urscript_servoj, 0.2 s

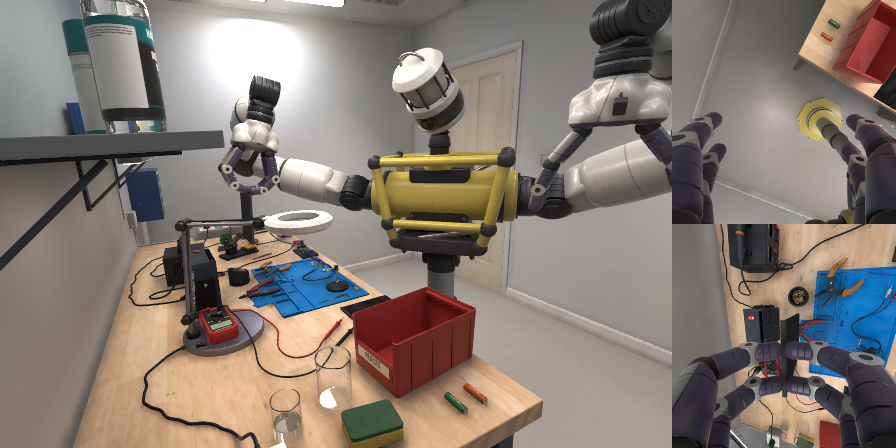R joints 144 70 -99 120 -70 115 85, 475 -547 350, 24 -17 -95, -78 55 -30, 1, tips 29 -13 211, 29 14 211, -29 14 211, -29 -13 212. L joints 137 57 -97 112 -53 110 -40, 480 400 351, 0 0 -100, -17 -99 0, 202, tips 29 117 235, 29 -117 235, -29 -117 235, -29 117 235. Torso joints 568. Camera 1323 228 498, -86 -45 -23, -45 89 -6
servoj([2.5150, 1.2297, -1.7342, 2.1019, -1.2281, 2.0078, 1.4791]) # right
rq_move(254) # right
set_thumb([0.029, -0.013, 0.211]) # right
set_index([0.029, 0.014, 0.211]) # right
set_middle([-0.029, 0.014, 0.211]) # right
set_ring([-0.029, -0.013, 0.212]) # right
servoj([2.3932, 0.9908, -1.7007, 1.9490, -0.9265, 1.9128, -0.7007]) # left
rq_move(0) # left
set_thumb([0.029, 0.117, 0.235]) # left
set_index([0.029, -0.117, 0.235]) # left
set_middle([-0.029, -0.117, 0.235]) # left
set_ring([-0.029, 0.117, 0.235]) # left
set_torso([0.568])

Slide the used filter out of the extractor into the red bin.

servoj([2.5513, 1.2226, -1.7611, 2.1036, -1.1586, 2.0103, 1.5075]) # right
rq_move(255) # right
set_thumb([0.029, -0.010, 0.208]) # right
set_index([0.029, 0.008, 0.208]) # right
set_middle([-0.029, 0.008, 0.208]) # right
set_ring([-0.029, -0.005, 0.208]) # right
servoj([2.3932, 0.9892, -1.7009, 1.9492, -0.9271, 1.9128, -0.7000]) # left
